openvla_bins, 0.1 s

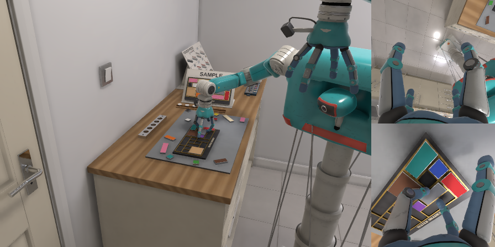R 89 30 1466, -2 90 44, 95 15 -27, 23, tips 0 -18 123, 94 0 110, 0 18 123, -94 0 110. L 295 -95 662, -2 90 43, -69 -32 65, 126, tips 0 73 123, 73 0 123, 0 -73 123, -73 0 123. Base. Camera 695, 2 -90 -43

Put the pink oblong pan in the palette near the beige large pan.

129 125 127 128 128 128 52 128 127 128 128 128 128 128 130 128 128 128 128 128 128 128 128 128 128 255 128 128 128 128 128 128 128 128 128 128 128 128 128 128 128
